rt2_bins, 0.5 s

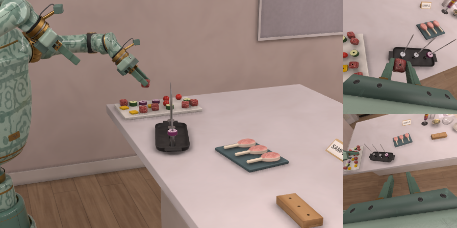R 525 -125 391, 48 52 -71, 74 -68 1, 34. L 498 377 195, 68 19 -71, 28 -96 1, 31. Base. Camera 1446 -1416 734, -40 86 -32, 91 42 -1

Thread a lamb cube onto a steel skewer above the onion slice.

0 128 128 128 128 128 128 176 182 62 163 128 128 155 186 128 128 128
